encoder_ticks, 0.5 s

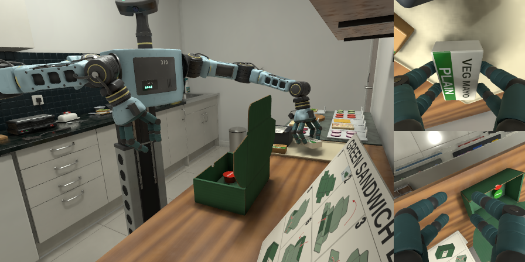R joints 49 85 -49 130 98 -71 -46, 390 -231 1053, 14 38 -91, 0 92 39, 32, tips 19 -24 131, 19 24 131, -19 24 131, -19 -24 131. L joints 65 66 -78 73 88 -61 -109, 551 449 920, 26 -10 -96, 40 92 1, 49, tips 19 31 131, 19 -34 131, -19 -33 131, -19 33 131. Torso joints 770. Base. Camera 969 -563 1247, -72 65 -25, 68 73 -6
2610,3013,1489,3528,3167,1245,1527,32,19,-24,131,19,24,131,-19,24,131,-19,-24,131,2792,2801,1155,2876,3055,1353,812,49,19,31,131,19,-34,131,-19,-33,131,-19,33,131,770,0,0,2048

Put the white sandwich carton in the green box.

2610,3012,1488,3527,3167,1245,1527,32,19,-24,131,19,24,132,-19,24,131,-19,-24,131,2807,2813,1151,3273,2838,1258,1419,35,19,23,129,19,-22,129,-19,-20,128,-19,20,128,770,0,0,2048
